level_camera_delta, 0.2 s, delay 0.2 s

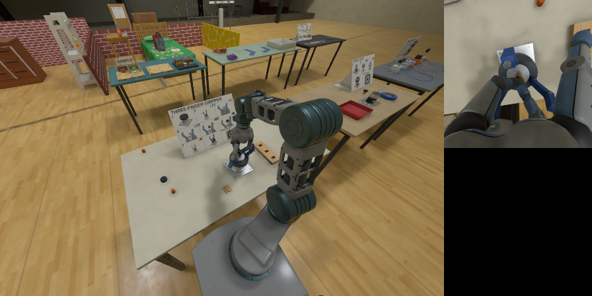R 94 567 524, 0 100 1, 89 0 -45, 0, tips 0 -7 158, 121 0 141, 0 9 158, -120 0 141. Base. Head -24 47. Camera 720, 0 73 69, 100 0 0

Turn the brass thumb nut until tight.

R500494500500389500500t500502499i500500499m500496498r500500499 B500500500
